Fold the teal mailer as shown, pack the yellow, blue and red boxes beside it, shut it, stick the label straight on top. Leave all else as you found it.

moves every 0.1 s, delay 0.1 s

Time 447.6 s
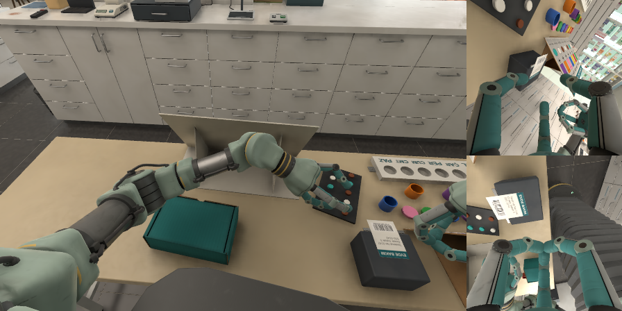C546 R587601291477597491436478426000t500492633i506503634m493504634e641538239 L564618327586542471547455576060t500538647i533481647m467481647e449605320

hold
hold
hold
hold
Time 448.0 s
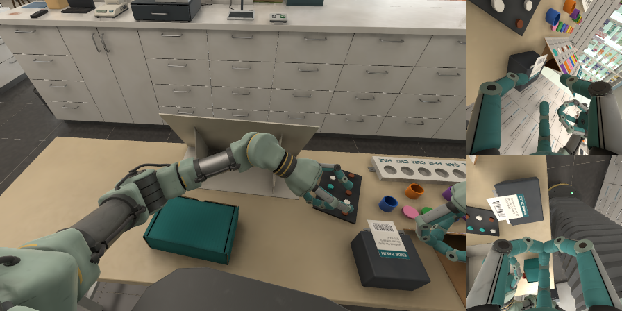C546 R588601291477597491436477426000t500492633i506503634m493504634e640538239 L564619327586542471547455576060t500538647i533481647m467481647e448605320

L513515497t500494500i495503500m506503500
R499499499 L528532494500501500500t500488500i489506500m511506500
L541546491500502500500t500487500i489506500m511506500
L539544493t500497499i496502499m504502499
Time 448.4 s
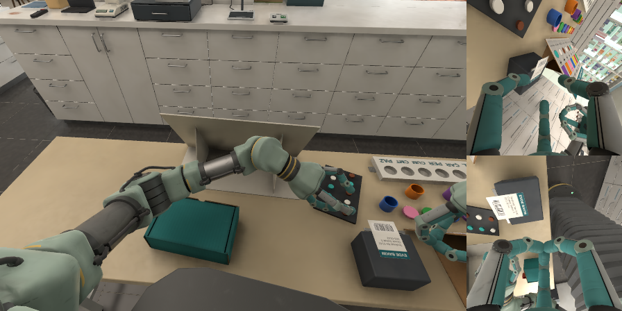C546 R588601291477597491436478426000t500492633i506503634m493504634e641538238 L571626326586542470548455575044t500529647i526485647m474485647e457608317

L526530495t500489496i487508494m514508494
L511514497t500497499i496502499m504502499
Lt500489497i487508495m513507495
Lt500502502i503498503m496498503
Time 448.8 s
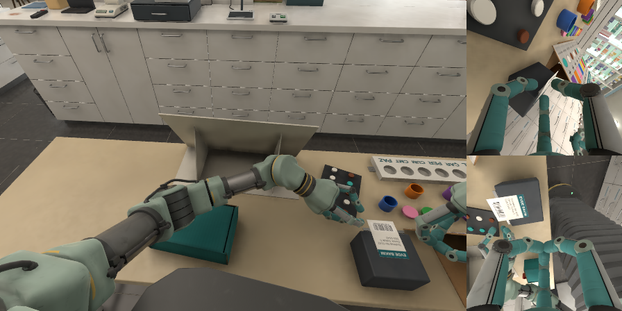C546 R588601291477597490436477426000t500492633i506503634m493504634e640538239 L579636324585542470549455575023t500521645i517490644m484491644e464611314

Lt500497500i496502499m505503499
Lt500505502i506497503m493496503
Li504498502
hold
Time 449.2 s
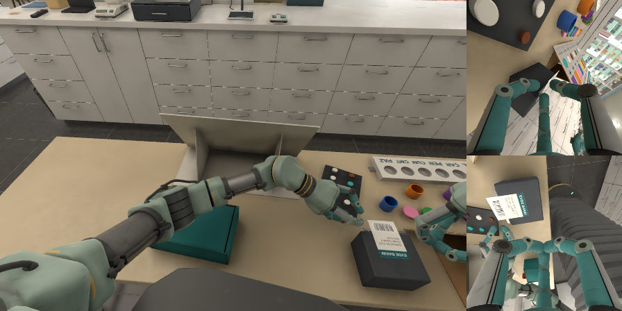C546 R588601291477597491436477426000t500492633i506503634m493504634e641538238 L580636324586542470549455575022t500520646i516491645m484491645e464611314

hold
L498497499
hold
hold
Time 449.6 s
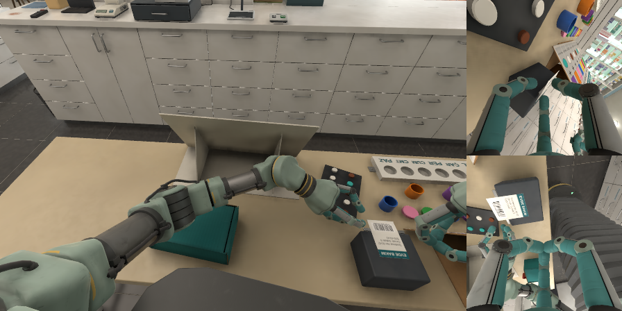C546 R588601291477597491436477426000t500492633i506503634m493504634e641538239 L580636324586542470549455575029t500523646i519489647m480488646e464610314

L499498500500501500500
hold
L499498499
hold
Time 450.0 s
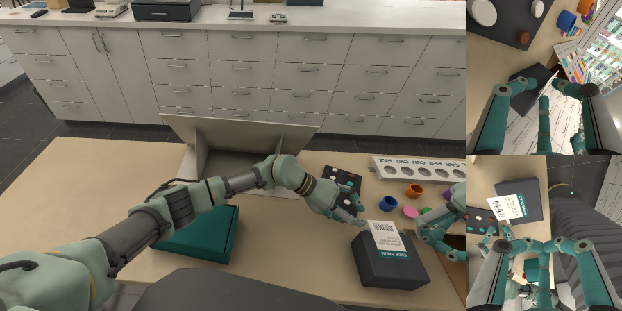C546 R588601291477597491436477426000t500492633i506503634m493504634e641538239 L580636325585542469549455574029t500523646i519489647m480488646e464610314

L502498497
L508499495
L514499493
L516499492
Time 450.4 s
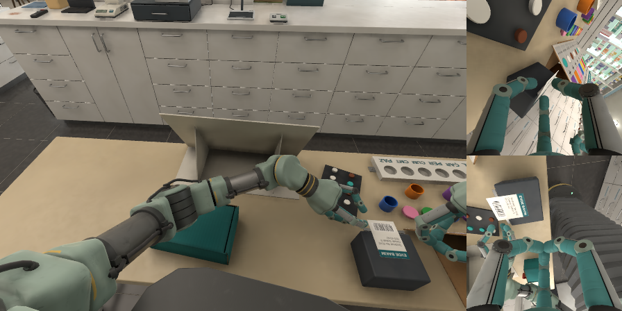C546 R588601291477597491436477426000t500492633i506503634m493504634e641538238 L582636323585542469549455574029t500523646i519489647m480488646e467610314

L515499493
L513498493
L512498494
L512498494
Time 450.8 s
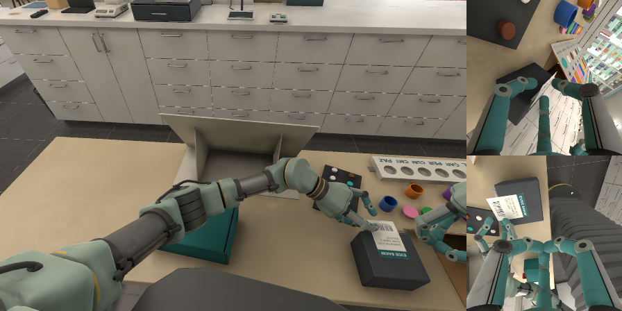C546 R588601291477597491436477426000t500492633i506503634m493504634e640538239 L588636321585542469549455574029t500523646i519489647m480488646e472609313

L510499495
hold
hold
hold
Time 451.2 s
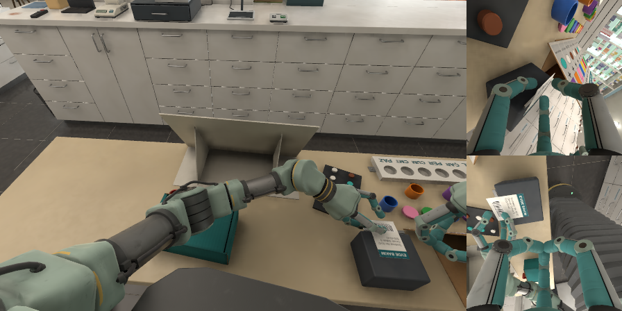C546 R588601291477597491436477426000t500492633i506503634m493504634e640538239 L591636320585542469549455574029t500523646i519489647m480488646e475609312

hold
Lt500496500i496502500m504502500
hold
Lt500496500i495503500m504502500
Lt500496500i495503500m504503500
Lt500496500i495503500m504503500
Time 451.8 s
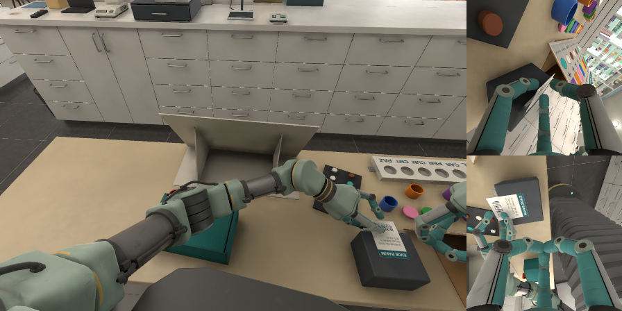C546 R588601291477597491436477426000t500492633i506503634m493504634e640538239 L591636320585542469549455574020t500518646i515491647m484490647e475609312

Lt500496500i495503500m504503500
Lt500496500i495503500m504502500
Lt500496500i495503500m504502500
Lt500496500i495503500m505502500
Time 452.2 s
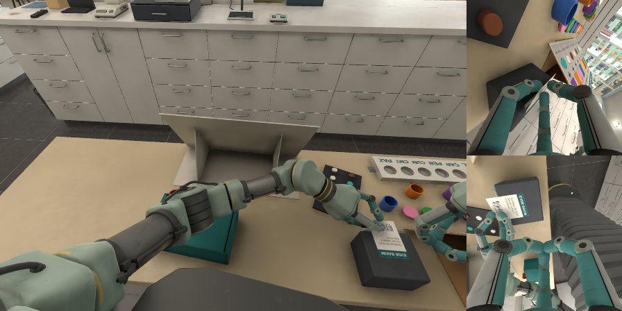C546 R588601291477597491436477426000t500492633i506503634m493504634e640538239 L591636320585542469549455574008t500513646i509495647m489494647e475609312

Lt500496500i495503499m505503500
Lt500495500i498501499m505503499
Lt500495500m506503499
Lt500495500
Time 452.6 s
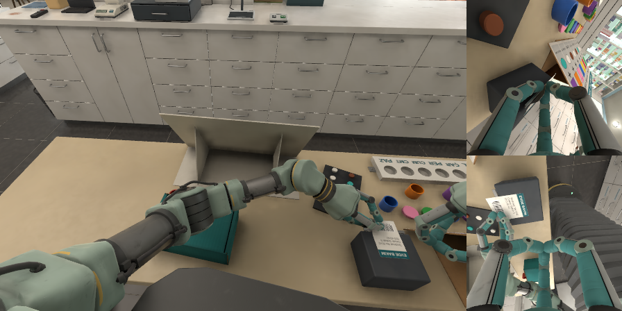C546 R588601291477597491436477426000t500492633i506503634m493504634e641538239 L591636320585542469549455574002t500509647i508495648m492496647e475609312

Lt500492495i485509491m513506492
Lt500484489i474515482m523512482
Lt500478483i467519472m530516473
Lt500483489i474515480m524512482
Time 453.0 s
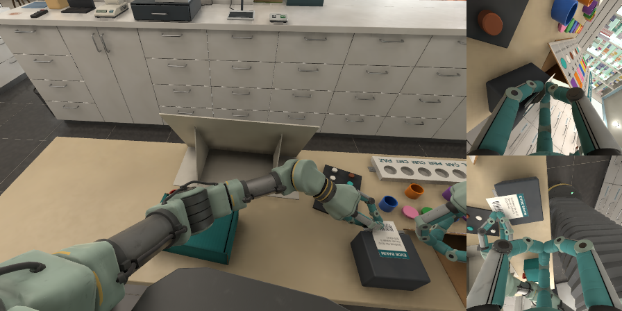C546 R588601291477597491436477426000t500492633i506503634m493504634e640538239 L591636320585542469549455574000t500507646i507496647m494498646e475609312

Lt500485490i476514482m522511484
Lt500485491
hold
hold
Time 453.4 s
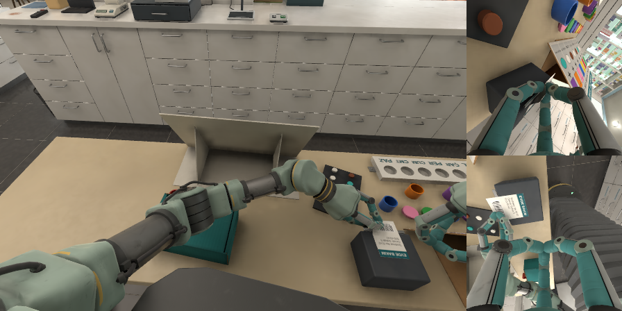C546 R588601291477597491436477426000t500492633i506503634m493504634e641538239 L591636320585542469549455574000t500507646i507496647m494499646e475609312

hold
hold
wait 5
L499496500
L499491501
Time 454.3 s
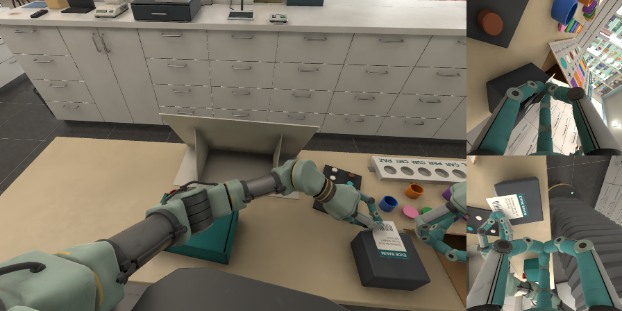C546 R588601291477597491436477426000t500492633i506503634m493504634e640538239 L591636320585542469549455574000t500507646i507496647m494499646e475609312

L499487503
L499485504t500482489i474515479m524512481
L498483503t500483490i476514482m523511483
L497478503t500485491i478513483m522510484
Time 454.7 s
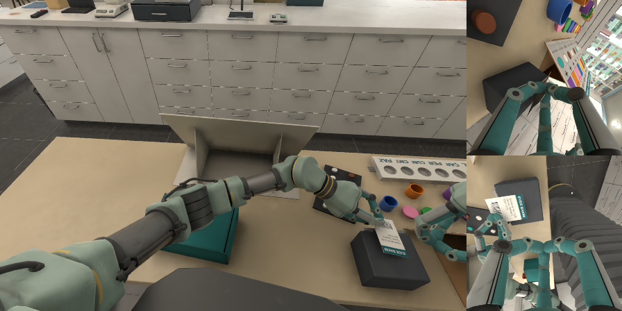C546 R588601291477597491436477426000t500492633i506503634m493504634e640538239 L591632322585542469549455574000t500506646i506496647m494498646e475607314

L495473503
L495470503
L494469502
L494469503
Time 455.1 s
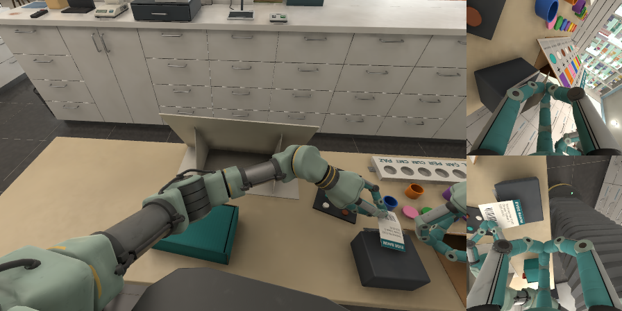C546 R588601291477597491436477426000t500492633i506503634m493504634e640538239 L590623323585542469549455574000t500507646i506496647m494498646e473602317

L495475503
L497484501
hold
hold
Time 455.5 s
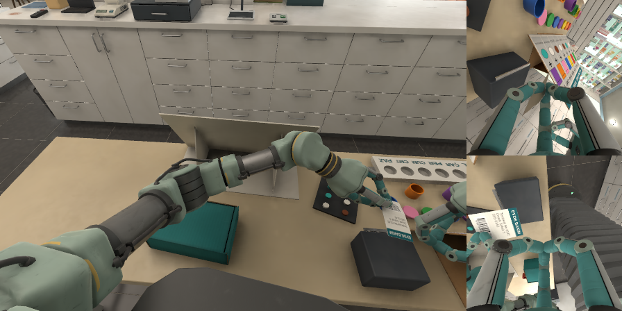C546 R588601291477597491436477426000t500492633i506503634m493504634e641538238 L589616324585542469549455574000t500507646i506496647m494498646e472599320

hold
R486493516504494500500 L477499500502501498500
R473488534508489500500 L455499501505502496500
R464483548511484500500 L438498503506502495500e442516502
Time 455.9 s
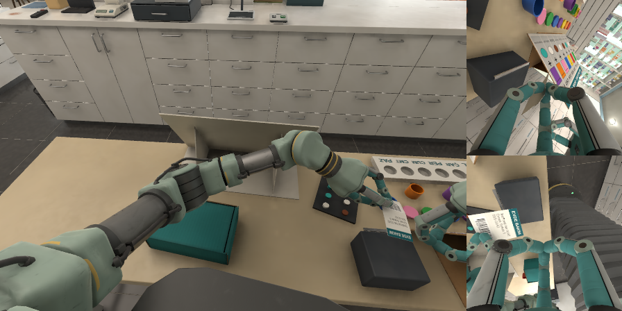C546 R585600294477597492439479423000t500492633i506503634m493504634e638536244 L585616324585542469549453573000t500507646i506496647m494498646e464601321

R462481551511484499500 L435496502506503494500t500482489i475515480m524512481
R465478550511484500500 L436496501506503495500t500480487i472516477m527513478
R468477549511485500500 L438496500506503495500t500478485i470518474m529515475
R470476548512485501500 L439495500506503496500
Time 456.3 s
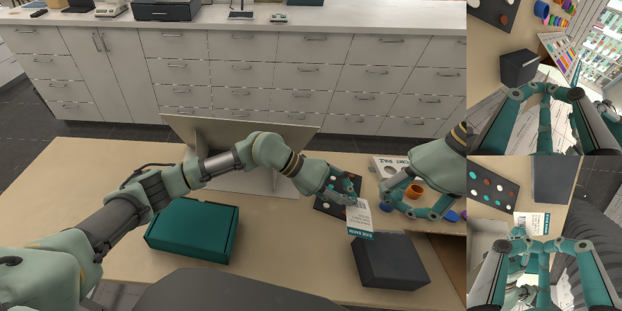C546 R574594312478598500456490411000t500492633i506503634m493504634e631531260 L563615325587539470548444568000t500506646i506496647m494498646e444605319

R470476549512485500500 L439495500505503496500
R469476549511485500500 L438494501505503496500
R468475550511485500500 L438495501505503495500
R468475550511485500500 L438494502505503495500
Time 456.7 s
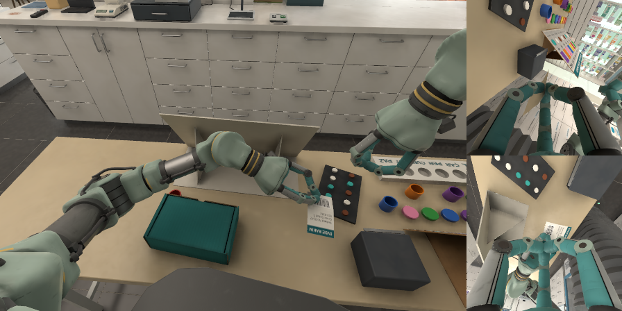C546 R563586331477597509473502404000t500492633i506503634m493504634e621527274 L541614326588537470547438562000t500506645i505496647m494498646e422605316

R468475550511485500500 L438495501505503495500
R468477549511485500500 L438495501506503495500
R468478549512485500500 L439496501506503495500
R468480548512485500500 L439497501506503495500
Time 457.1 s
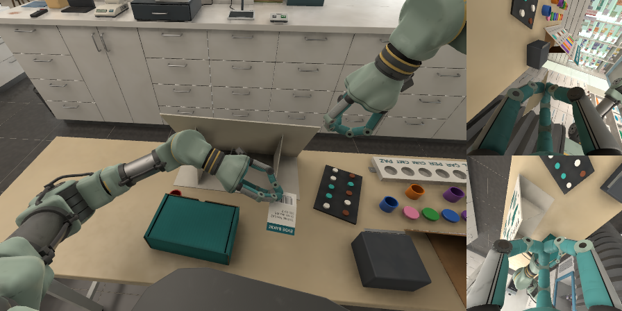C546 R552577349474595517492515401000t500492633i506503634m493504634e609524285 L519612326589533470545430556000t500506645i505496647m494498646e404603307

R467482549512485500500 L439497501506503495500
R465485548512484500500 L439499501506503495500
R463489548513483500500 L439501502507503495500
R461493546513482500500 L440504502507504494500
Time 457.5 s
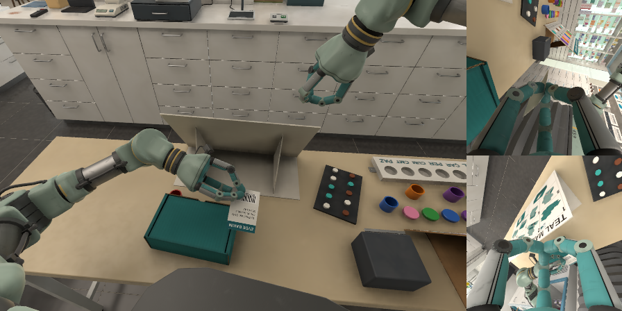C546 R539571368470592524511529405000t500492633i506503634m493504634e594524295 L497612327590530470542424549000t500506645i505496647m494498646e389598298

R460498545514482500500 L441507501508504493500
R458506542514482500500 L444515501509505492500
R457512538514482501500 L449520501510505492500
R456521533513482501500 L466517500508504494500
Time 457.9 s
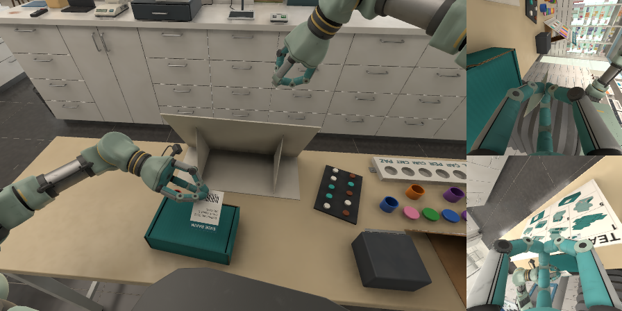C546 R524571384464588531532543416000t500492633i506503634m493504634e576530304 L476616328591525468537416539000t500506645i505496647m494498646e380595289

R459525527512484501500
R472520517509489500500 Lt500481487i473517477m527513478
Lt500485491i478514483m522510484
hold
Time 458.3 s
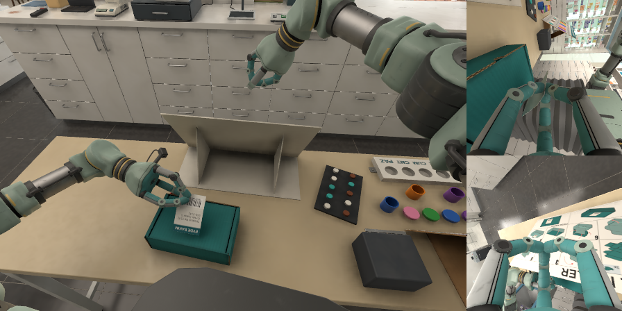C546 R511579394457584534546553429000t500492633i506503634m493504634e564537308 L470619328591523467535412534000t500506645i505496647m494498646e380595288

hold
hold
R500499497
hold
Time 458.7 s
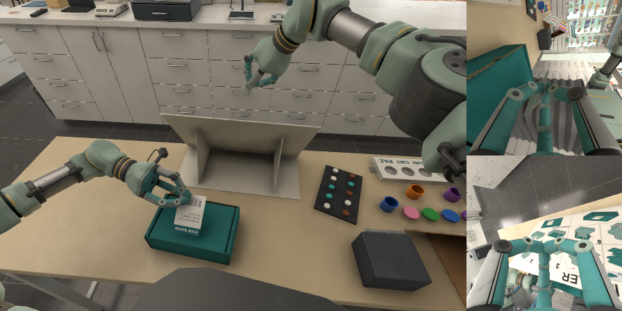C546 R511579394457583535546554429000t500492633i506503634m493504634e564538308 L470619328591524467535412534000t500506646i506496647m494498646e379595288

L501499499
L502500499
hold
L502499498
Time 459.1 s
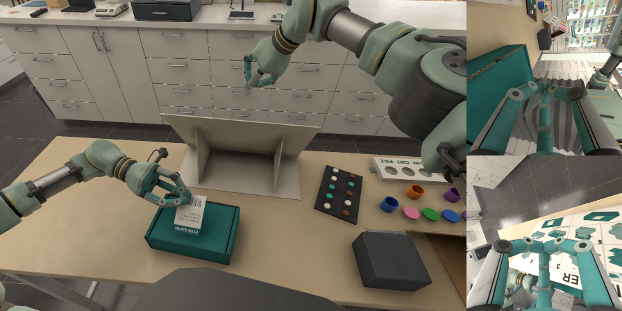C546 R511579394457583535546554429000t500492633i506503634m493504634e564538308 L470619328591524467535413534000t500506646i506496647m494498646e380595288

hold
hold
hold
R499486490495506501500
R498474481491512502500
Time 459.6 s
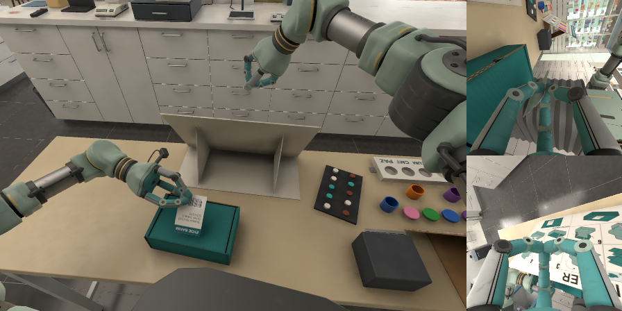C546 R511579394457583535546553429000t500492633i506503634m493504634e564537308 L470619328591524467535412534000t500506646i506496647m494498646e380595288

R497469470487517503500
R497476462486518502500
R498486455485518502500
R498493451486518502500
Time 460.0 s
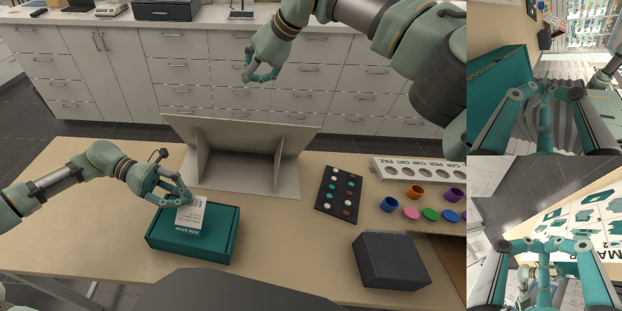C546 R510570384462587530529542414000t500492633i506503634m493504634e569528305 L470619328591524467535412534000t500506646i506496647m494498646e380595288

R498501447486518503500
R496507443486518503500i496499497
R495514440485517503500e523494491
R493519439485517503500
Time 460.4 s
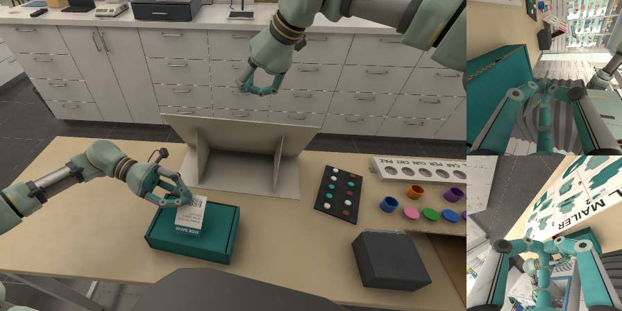C546 R508571365465591524507528404000t500492633i507503634m493504634e580523301 L470619328591524467535413534000t500506646i506496647m494498646e379595288

R493525440485517503500
R492528441486517503500
R490531443486516502500
R488534445487515502500i495499497
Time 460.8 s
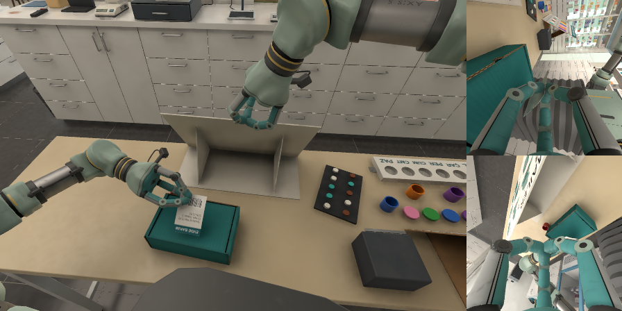C546 R505581344466593515486511402000t500492633i507503634m494504634e587525299 L470619328591524467535412534000t500506646i506496647m494498646e379595288

R486537448487515502500 L498500500
R485539451487516503500 L495501500
R482541454487516503500 L493502501
R480544458487516503500 L492503500
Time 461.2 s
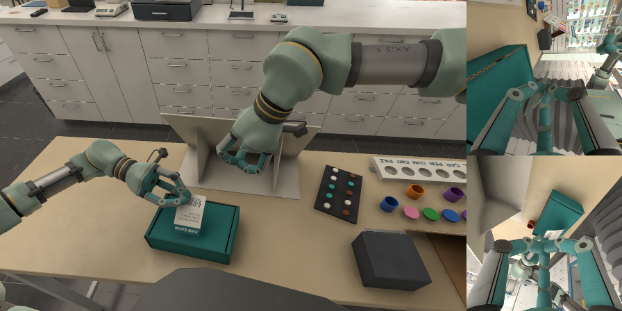C546 R500594326465594507467495406000t500492633i507503634m494504634e587532301 L469620329591524467535413534000t500506646i506496647m494498646e379595288

R476546462486516502500 L493503500
R473548467486517502500 L493502500
R469549475487517502500 L496501500
R469547481488516503500
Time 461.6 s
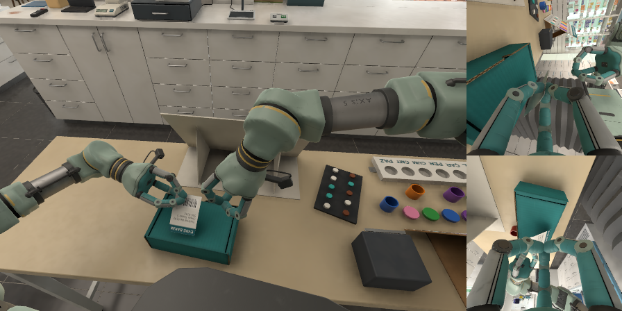C546 R491611313463593498449478417000t500492633i507503634m494504634e580546306 L466621329591524467535412534000t500506646i506496647m494498646e379594288

R478533489492511502500 L500499499
R489515494
hold
hold
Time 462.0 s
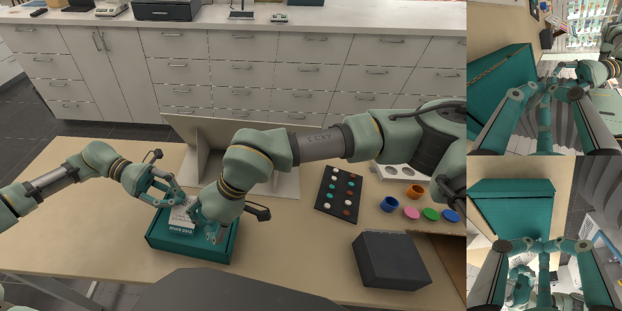C546 R484622309461592494440470426000t500492633i507503634m494504634e575554308 L466621329591524467535413534000t500506646i506496647m494498646e379594288

hold
hold
hold
R502499499
R503498498
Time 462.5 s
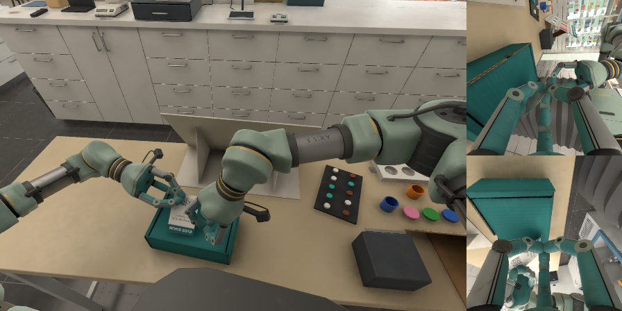C546 R484622309461592495440470426000t500492633i507503634m494504634e575554308 L466621329591524467535413534000t500506646i506496647m494498646e379594288

hold
R502498498
hold
hold
R491503501503501496500 L502502499500501498500
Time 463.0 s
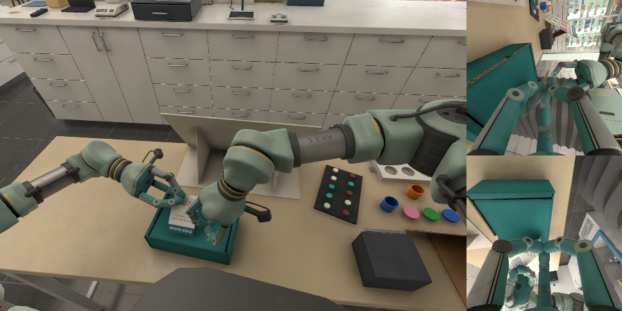C546 R484622309461592495440470426000t500492633i507503634m494504634e576554308 L466621330591524467535413534000t500506646i506496647m494498646e379594288

R481507503507502492500 L502506499499502496500
R472509504511502488500 L502509499499502496500
R471509504511502488500e443484506 L500508499
R476510504509501490500t500503498e452489503 L501507499500501499500e507507503
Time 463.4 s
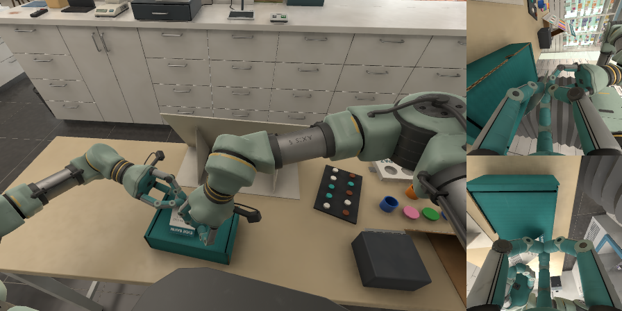C546 R477625311471596503436483425000t500492633i507503634m494504634e560550310 L466624330592520465532412534000t500506646i506496647m494498646e381597288

R482511504506501494500e466498501 L502506499
R487514503e478507500 L503507500
R489512503 L503505502
R490513503 L502506502
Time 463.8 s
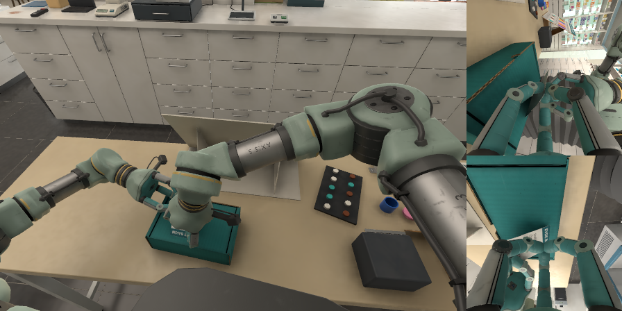C546 R471630313478597510434493425000t500492633i507503634m494504634e550551310 L467627330591519464532411534000t500506646i506496647m494498646e383600289

R490511503 L501505502
R493507502
hold
L501499498
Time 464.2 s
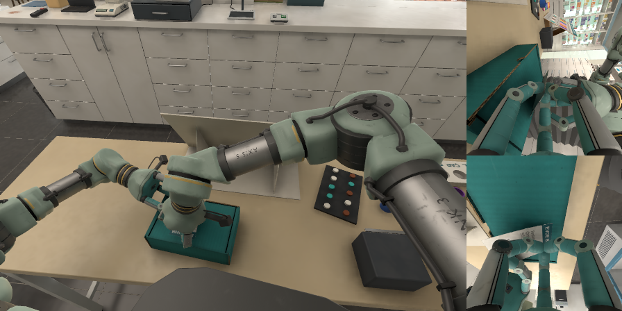C546 R468634314478597510434492425000t500492633i507503634m494504634e547553310 L467629331591519464532411534000t500506646i506496647m494498646e384600290

R501499498
hold
hold
hold
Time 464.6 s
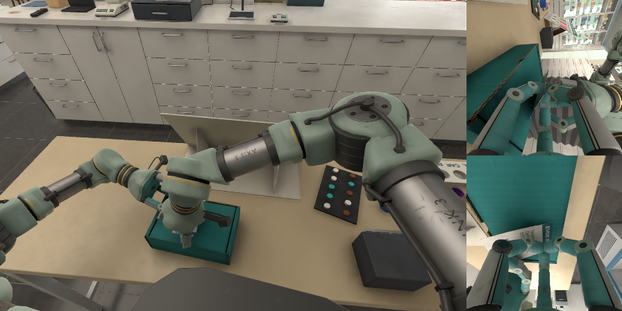C546 R467634314478597510434492425000t500492633i507503634m494504634e547553310 L467629331591519464532411534000t500506646i506496647m494498646e384600290

hold
L501498498
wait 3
R501502499
R501506499
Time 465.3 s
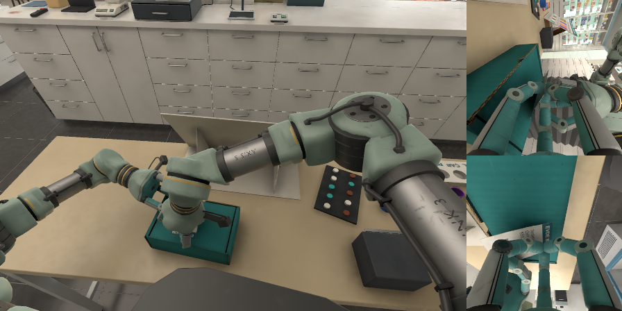C546 R467634314478597510434492425000t500492633i507503634m494504634e547553310 L467629331591519464532411534000t500506646i506496647m494498646e384600290

R500509499
R500509499
R500506499
R501504499
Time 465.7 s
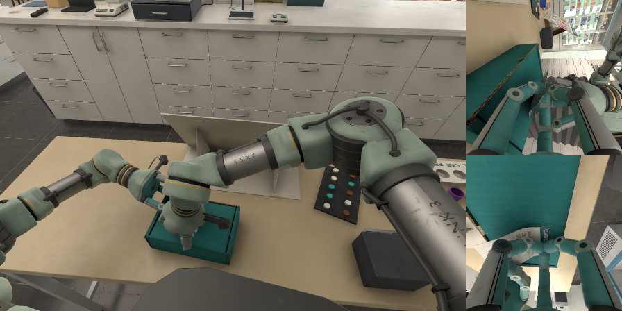C546 R467637314478597510434492425000t500492633i507503634m494504634e547556310 L467629331591519464532411534000t500506646i506496647m494498646e384600290

R501503499
R501503499t500505496i492497494m508495494
R501503499t500511492i485493487m515491487
Rt500515489i479489481m521488480
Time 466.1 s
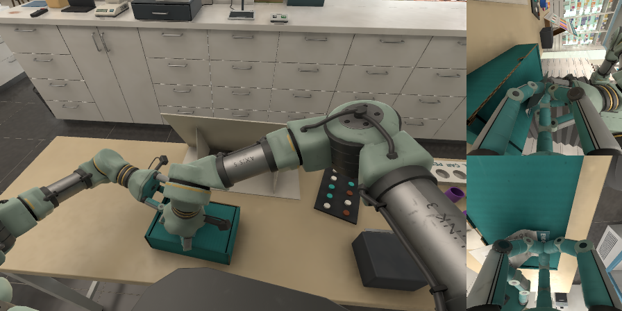C546 R467638315478597510434492425000t500493632i506503632m494503633e546557310 L467629331591519464532411534000t500506646i506496647m494498646e384600290

Rt500515489
Ri480488481
hold
hold
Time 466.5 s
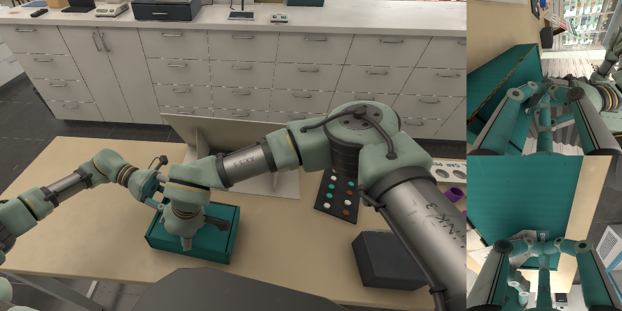C546 R467638315478597510434492425000t500494632i505503632m495503632e546557310 L467629331591519464532411534000t500506646i506496647m494498646e384600290

L501498499t500492496i488507493m512506493
L501497499t500499500i499500500m501500500
L501496499t500501500i501499500m499499500
Ri480489481m520489481 Lt500503499i502499499m498499499
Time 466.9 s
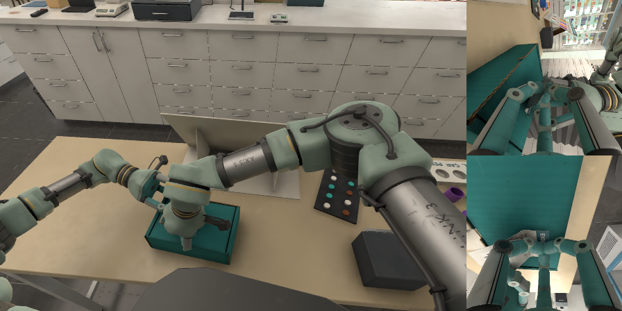C546 R467638315478597510434492425000t500494632i505503632m495503632e546557310 L467629331591519464532411534000t500507646i506495648m493498647e384600290

Rt500511492i485491486m516492486 L501497499t500504499i503499499m497499499
Rt500506495i490494491m511495491 L501497501t500506500i507497499m495497500
Rt500502498i495497496m505498496 L502497505i507498499m496496500
Rt500500499i498498498m502499498 L503497510t500503501i506499499
